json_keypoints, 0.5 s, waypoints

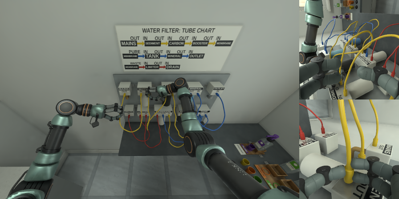R 670 16 427, 17 85 -49, -9 51 86, 6, tips 0 -13 130, 12 10 130, -12 11 132. L 486 148 449, 19 -89 -42, 9 44 -89, 22, tips 0 20 130, 12 -19 131, -12 -19 130. Base. Head 0 41. Camera 135 1 861, 76 0 -66, 0 -100 0
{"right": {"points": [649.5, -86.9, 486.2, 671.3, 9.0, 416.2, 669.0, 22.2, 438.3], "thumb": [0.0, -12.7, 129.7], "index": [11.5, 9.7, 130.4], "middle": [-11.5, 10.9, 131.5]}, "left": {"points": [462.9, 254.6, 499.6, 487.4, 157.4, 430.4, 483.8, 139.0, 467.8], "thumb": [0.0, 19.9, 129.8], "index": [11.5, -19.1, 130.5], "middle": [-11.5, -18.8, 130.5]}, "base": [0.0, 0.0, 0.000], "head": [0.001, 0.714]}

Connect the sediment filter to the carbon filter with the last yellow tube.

{"right": {"points": [666.8, -87.8, 487.4, 689.1, 9.4, 419.8, 687.3, 19.7, 437.1], "thumb": [0.0, 10.2, 111.7], "index": [11.5, -8.2, 118.5], "middle": [-11.5, -9.9, 118.3]}, "left": {"points": [463.4, 255.0, 499.3, 487.9, 157.7, 430.3, 484.4, 139.4, 467.5], "thumb": [0.0, 20.3, 129.8], "index": [11.5, -19.3, 130.6], "middle": [-11.5, -18.6, 130.3]}, "base": [-0.3, 0.0, 0.000], "head": [0.001, 0.716]}
